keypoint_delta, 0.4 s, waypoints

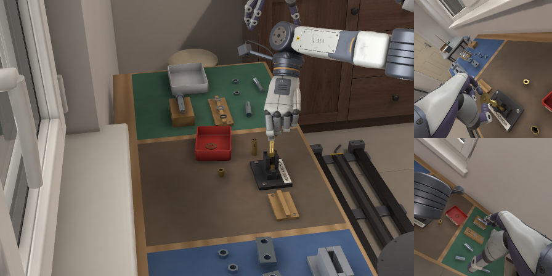R 150 574 1442, 0 100 0, -99 0 -14, 96, tips 15 -12 123, 21 106 124, 4 106 125, -13 107 122, -28 104 102. L 132 751 1198, 0 100 0, 23 0 97, 13, tips 17 -27 107, 18 -65 108, 6 -45 64, -10 -43 57, -22 -41 52. Camera 867, -2 53 85, 100 3 0

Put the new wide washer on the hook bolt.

R500500500 L502505500493499488499499513t500498498i501505499m500500500r500500500l501501500
